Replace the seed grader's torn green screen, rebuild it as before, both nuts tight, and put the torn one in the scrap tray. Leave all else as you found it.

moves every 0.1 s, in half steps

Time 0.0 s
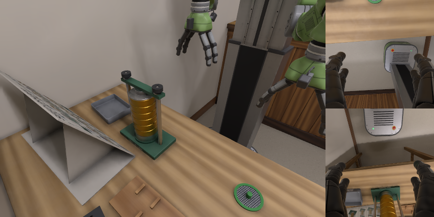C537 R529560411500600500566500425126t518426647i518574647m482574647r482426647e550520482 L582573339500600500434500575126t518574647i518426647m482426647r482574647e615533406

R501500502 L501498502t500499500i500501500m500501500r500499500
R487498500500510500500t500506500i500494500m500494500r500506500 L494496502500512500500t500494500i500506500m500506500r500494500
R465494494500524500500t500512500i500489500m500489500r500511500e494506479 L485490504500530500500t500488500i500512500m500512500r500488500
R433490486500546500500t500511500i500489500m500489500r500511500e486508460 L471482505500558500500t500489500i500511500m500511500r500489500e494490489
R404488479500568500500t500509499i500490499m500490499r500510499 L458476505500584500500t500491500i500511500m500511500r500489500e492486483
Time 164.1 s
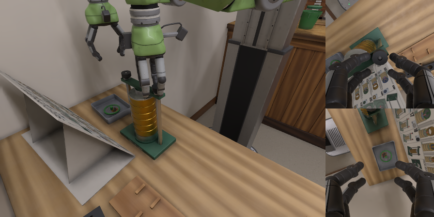C537 R452550397500600499411500454060t518462647i518538647m482538647r482462647e510510445 L490555346500600500534500406036t519526647i518474647m482475646r482525647e560506378

L514498486500376500500
L517498489500376500500
L519498492500376500500
L520498497500376500500
L523498500498376501500
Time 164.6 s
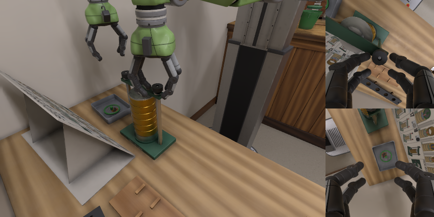C537 R452550397500600499411500454060t518462647i518538647m482538647r482462647e510510445 L494555344500600500599500489036t519526647i518474647m482475646r482525647e563501378

L521498504500376500500e515492503
L519500508500376500500
L519500511500376500500
L517500515500376500500e512494509
L512498519500376500500e509502508
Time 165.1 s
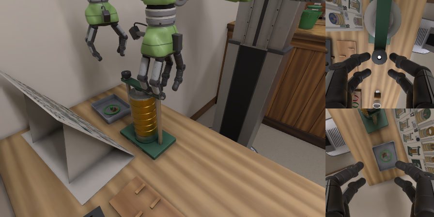C537 R452550397500600499411500454060t518462647i518538647m482538647r482462647e510510445 L498555346500600500554500584036t519526647i518474647m482475646r482525647e568499380

L508498519500376500500e503504508
L502498519500376500500e501500507
L499498518500376500500e498500507
L498498517500392500500t500494500i500505500m500505500r500495500
L497498512500422500500t500488500i500511500m500510500r500489500e497496502
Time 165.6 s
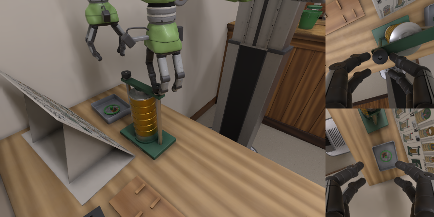C537 R452550397500600499411500454060t518462647i518538647m482538647r482462647e510510445 L498555350500600500452500588033t519524647i518475647m482476646r482524647e568499382

L498498507500454500500t500497499i500504499m500504499r500496499e496504501
Lt500494497i500509497m500508497r500491497
Lt500489494i500516493m500513494r500487494
L503498500t500486495i500519493m500515494r500485494
L503498500498500501500t500485495i500520493m500512496r500488496
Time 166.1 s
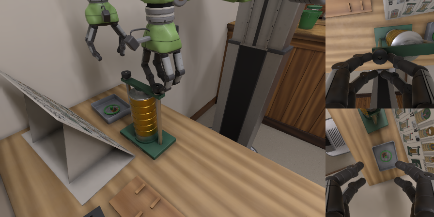C537 R452550397500600499411500454060t518462647i518538647m482538647r482462647e509510444 L498555351501600500435500576024t518520646i518480646m482492641r482507642e568499383

Lr500494498
hold
L503498498500522500500
L508498491500568500500
L509498485500606500500
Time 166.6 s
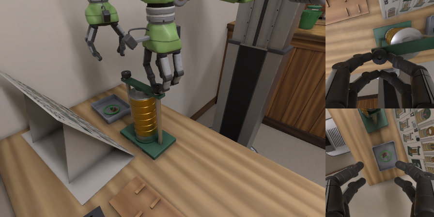C537 R452550397500600499411500454060t518462647i518538647m482538647r482462647e509510444 L498555350500600499452501588024t518519646i518480646m482494642r482506642e568500382

L506498482500622500500
L502498480500624500500
L498498481500624500500
L493498485500624500500
L490498487500624500500
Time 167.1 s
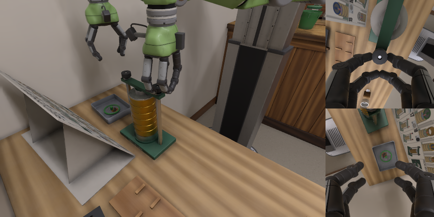C537 R452550397500600499411500454060t518462647i518538647m482538647r482462647e509510444 L498555345500600500557500582024t519519646i518480646m482494642r482506642e567504380

L487498490500624500500
L485498494500624500500
L483498498500624500500
L482498504500624500500
L483498508500624500500
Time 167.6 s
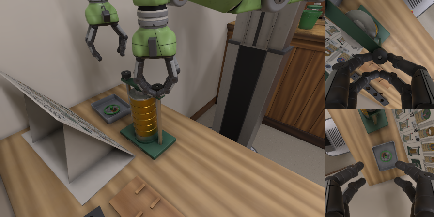C537 R452550397500600499411500454060t518462647i518538647m482538647r482462647e510510445 L494555343500600500599500486024t519519647i518480646m482494642r482506642e562507377

L486498511500624500500
L488498514500626500500
L492498519500626500500
L496498521500624500500
L499498521500624500500
